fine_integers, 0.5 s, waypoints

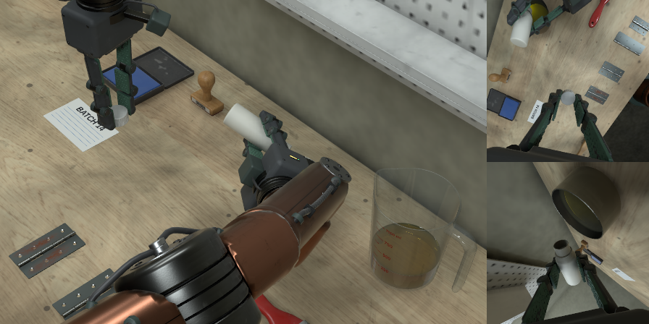R 838 55 104, 56 79 -24, -56 14 -82, 35. L 649 160 199, 0 0 -100, -98 -20 0, 30. Camera 186 -623 950, 48 53 -69, 74 -67 1
83838,5546,10444,-15088,10098,-294,3541,64875,15984,19904,-24375,19803,14,2971

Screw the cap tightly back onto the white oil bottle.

82250,5585,9213,-18886,4539,-5016,2448,64864,15977,19913,-24372,19802,10,1859
